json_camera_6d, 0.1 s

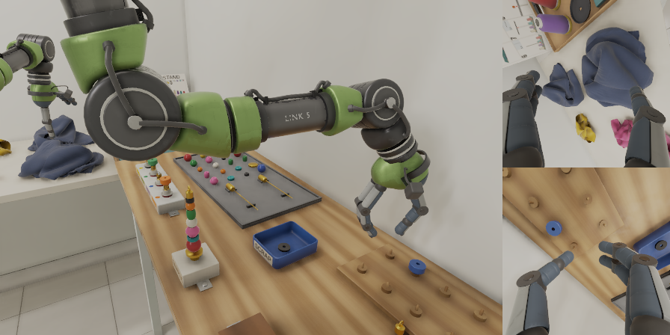R 249 109 570, -3 91 41, -100 -4 3, 36, tips 0 -27 145, 12 26 146, -12 26 146. L -647 -171 1049, -5 53 84, -10 84 -54, 126, tips 0 75 145, 12 -74 147, -12 -74 147. Base. Camera 419, 1 -92 -40
{"right": {"position": [0.249, 0.109, 0.570], "rotation": [-0.045, 0.404, -0.913, -0.999, -0.043, 0.030], "gripper": 0.036, "thumb": [0.000, -0.027, 0.145], "index": [0.012, 0.026, 0.146], "middle": [-0.012, 0.026, 0.146]}, "left": {"position": [-0.647, -0.171, 1.049], "rotation": [0.993, 0.114, -0.008, -0.101, 0.839, -0.535], "gripper": 0.126, "thumb": [0.000, 0.075, 0.145], "index": [0.012, -0.074, 0.147], "middle": [-0.012, -0.074, 0.147]}, "base": [0.000, 0.000, 0.000]}

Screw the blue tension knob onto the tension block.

{"right": {"position": [0.299, 0.131, 0.548], "rotation": [-0.106, 0.402, -0.910, -0.994, -0.057, 0.091], "gripper": 0.037, "thumb": [0.000, -0.027, 0.145], "index": [0.012, 0.026, 0.147], "middle": [-0.012, 0.026, 0.146]}, "left": {"position": [-0.647, -0.171, 1.049], "rotation": [0.994, 0.113, -0.008, -0.100, 0.839, -0.536], "gripper": 0.126, "thumb": [0.000, 0.075, 0.145], "index": [0.012, -0.074, 0.147], "middle": [-0.012, -0.074, 0.147]}, "base": [0.000, 0.000, 0.000]}
